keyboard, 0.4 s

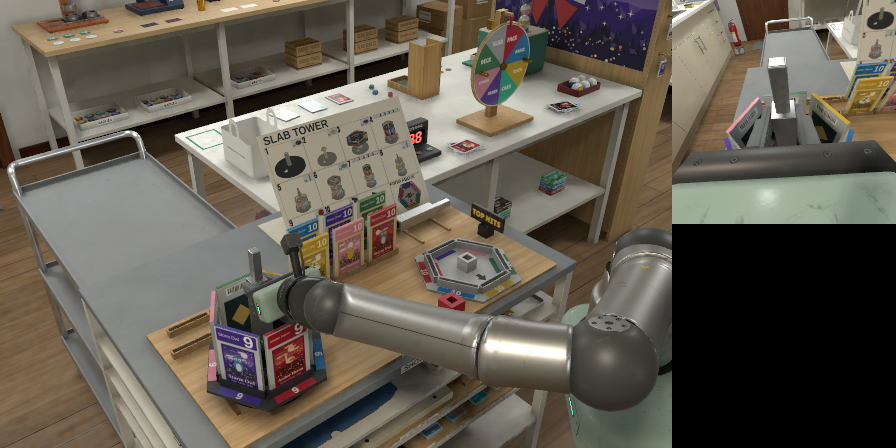R -145 660 868, -56 37 74, 80 0 60, 27. Base. Camera 1741, -1 53 85, 100 2 0

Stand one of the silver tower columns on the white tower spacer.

> d1 f14 w3 x27
